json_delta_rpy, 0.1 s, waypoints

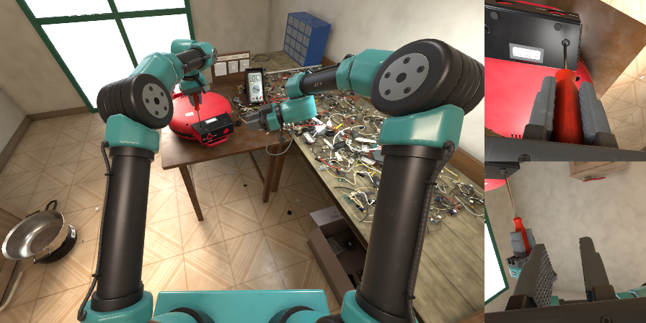R 642 -36 280, 8 92 -38, -100 9 0, 29. L 796 187 279, 1 -1 -100, -49 87 -1, 21. Camera 48 -1 739, 66 -1 -75, -1 -100 0

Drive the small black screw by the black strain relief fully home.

{"right": {"position": {"x": -0.1, "y": 0.2, "z": -0.6}, "rotation": {"roll": 0.1, "pitch": 0.0, "yaw": 0.0}, "grip": 0.30}, "left": {"position": {"x": -1.0, "y": 1.1, "z": -16.0}, "rotation": {"roll": 0.0, "pitch": 0.0, "yaw": -7.0}, "grip": 0.00}}
